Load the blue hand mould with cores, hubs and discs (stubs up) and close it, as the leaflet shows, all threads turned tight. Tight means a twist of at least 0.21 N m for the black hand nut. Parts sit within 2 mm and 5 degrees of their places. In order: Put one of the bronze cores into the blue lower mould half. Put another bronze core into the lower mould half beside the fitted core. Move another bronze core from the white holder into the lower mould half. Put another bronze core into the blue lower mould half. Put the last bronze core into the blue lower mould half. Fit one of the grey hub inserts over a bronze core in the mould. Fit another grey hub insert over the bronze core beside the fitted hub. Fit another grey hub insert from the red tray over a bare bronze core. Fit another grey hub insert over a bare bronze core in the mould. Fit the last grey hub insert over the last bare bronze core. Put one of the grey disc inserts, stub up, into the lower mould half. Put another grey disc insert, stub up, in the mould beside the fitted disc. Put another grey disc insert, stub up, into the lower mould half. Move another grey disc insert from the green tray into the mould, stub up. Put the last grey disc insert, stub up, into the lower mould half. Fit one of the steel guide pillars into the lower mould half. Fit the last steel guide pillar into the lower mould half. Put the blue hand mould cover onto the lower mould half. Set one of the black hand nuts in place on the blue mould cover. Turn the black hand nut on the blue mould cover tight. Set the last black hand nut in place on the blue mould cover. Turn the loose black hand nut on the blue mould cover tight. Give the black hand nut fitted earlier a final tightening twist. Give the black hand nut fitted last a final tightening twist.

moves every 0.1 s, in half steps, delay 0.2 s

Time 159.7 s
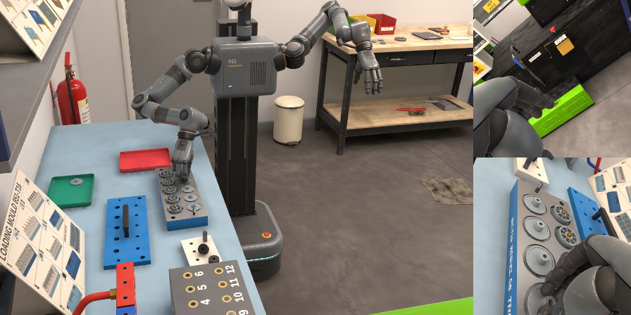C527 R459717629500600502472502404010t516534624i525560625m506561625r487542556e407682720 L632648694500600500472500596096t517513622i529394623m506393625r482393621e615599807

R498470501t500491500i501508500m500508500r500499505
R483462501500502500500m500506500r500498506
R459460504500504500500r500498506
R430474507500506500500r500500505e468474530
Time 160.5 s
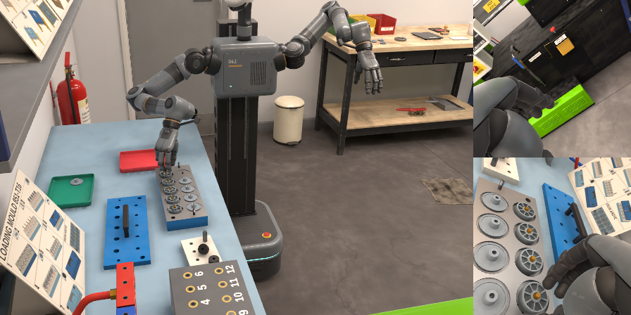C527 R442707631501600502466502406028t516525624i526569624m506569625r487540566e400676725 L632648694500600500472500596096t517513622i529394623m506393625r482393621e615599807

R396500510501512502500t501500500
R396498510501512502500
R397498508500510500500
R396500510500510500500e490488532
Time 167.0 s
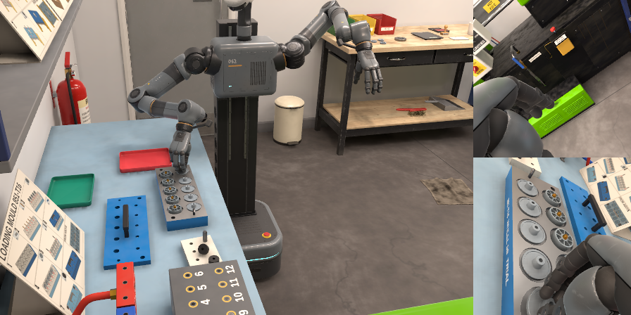C527 R455716643500600502469502405007t516534624i524556624m506559625r486543557e401680731 L632648694500600500472500596096t517513622i529394623m506393625r482393621e615599807

R500510500
hold
Rt501509498
Rt501509497
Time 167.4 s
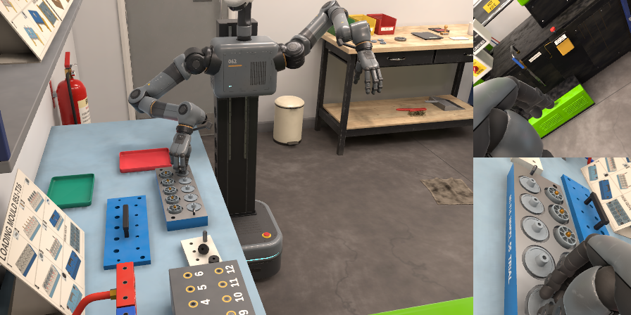C527 R455718643500600502469502405007t516534624i524556624m506558625r486543557e401681731 L632648694500600500472500596096t517513622i529394623m506393625r482393621e615599807

Rt502510497i500498499m500492496
Rt501508497m500494497
Rt500503499i500499500m500498499
R500500500t499499500i500501500m500501500
Rt499498500i500502500m500502500
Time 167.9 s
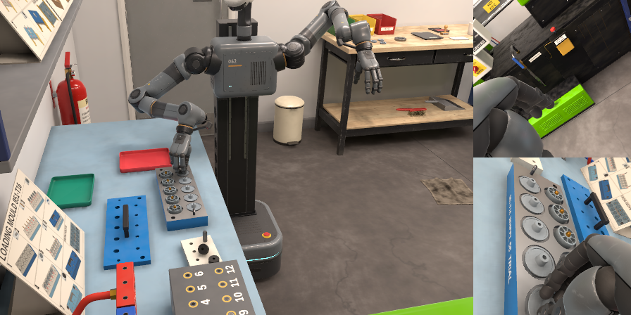C527 R455718643500600502469502405006t517534624i524556624m506558625r486543557e401681731 L632648694500600500472500596096t517513622i529394623m506393625r482393621e615599807

R500496500t500498500i500503500m500502500
R500490500t500498500i500503500m500502500
R499482498t500495500i501506500m500505500r500499501
R500476500t500491500i501511501m500510500r500499505
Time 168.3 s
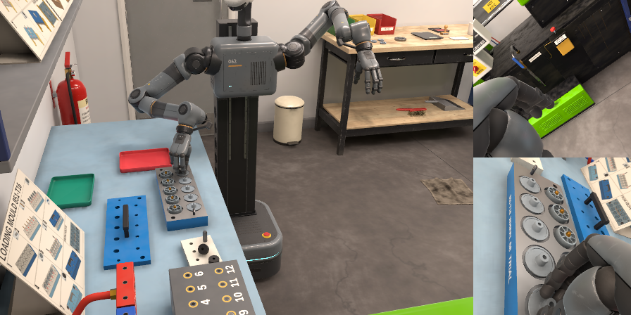C527 R455717643500600503469503405011t516532624i524557624m506561625r486543557e401680731 L632648694500600500472500596096t517513622i529394623m506393625r482393621e615599807

R503470500t501493500m500508500r500499505
R513456494500496500500r500499505
R527444485500492500500r500499505
R552448472500486500500r500499504
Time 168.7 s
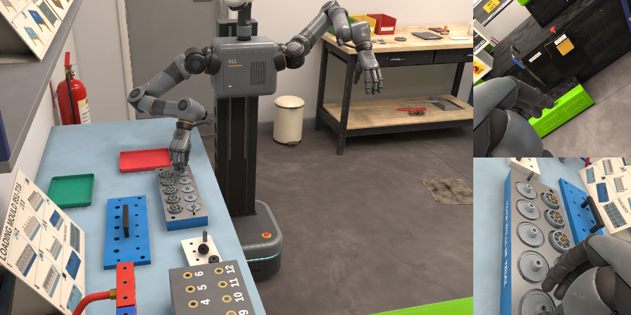C527 R456712643500600502469502405027t516525624i525567625m506569625r487542561e401680730 L632648694500600500472500596096t517513622i529394623m506393625r482393621e615599807

R574458461500482500500
R583470459500480500500e539496422
R578482466500482500500r500500501e538496434
R557492478500486500500
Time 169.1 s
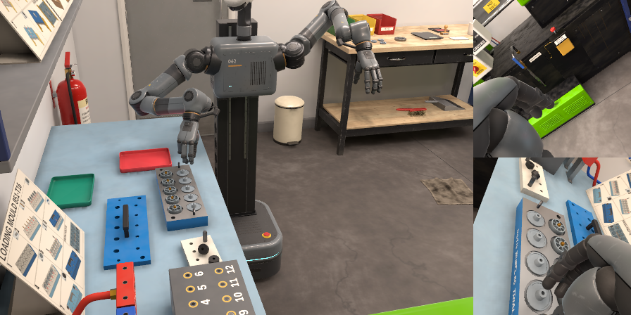C527 R466702637500600502479502402030t517523624i526569625m506570625r487540566e406679718 L632648694500600500472500596096t517513622i529394623m506393625r482393621e615599807

R534496487499492498500
R515498493499496498500
hold
hold
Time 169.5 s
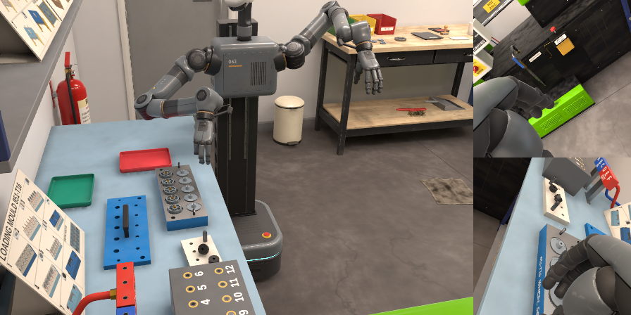C527 R479699631499600502489502401030t517523624i526569625m506570625r487540567e413679707 L632648694500600500472500596096t517513622i529394623m506393625r482393621e615599807

hold
hold
hold
B503500501
B509500504
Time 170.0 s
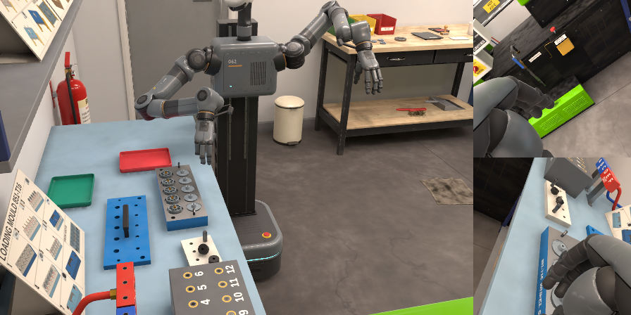C527 R480699631500600502490502401030t517523624i526569625m506570625r487540567e413679706 L632648694500600500472500596096t517513622i529394623m506393625r482393621e615599807

B516500508
R502502496 B523500511
B529500513
B535500515
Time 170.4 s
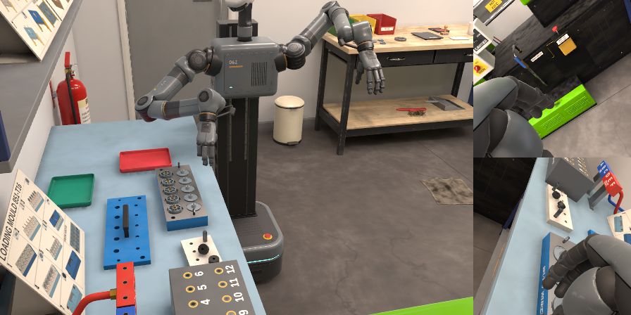C527 R483699626500600502491502400030t517523624i526569625m506570625r487540567e414679702 L634648692500600500470500595096t517513622i529394623m506393625r482393621e615599805

B541501518
B546501521
R503502498 L503502498 B551501522
B555501522
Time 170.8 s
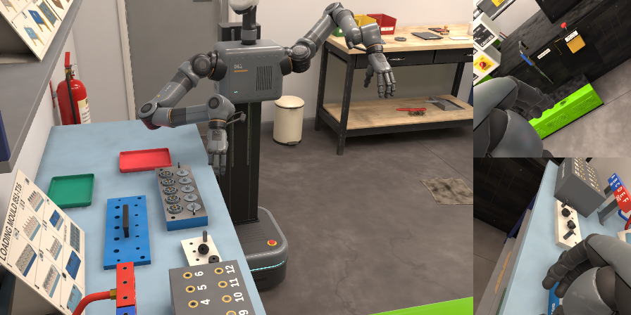C527 R495699609500600502496502400030t517523624i526569625m506570625r487540567e422679683 L642648682500600500465500594096t517513622i529394623m506393625r482393621e617599795

B559501525
B563502528
B566502529
B568502529
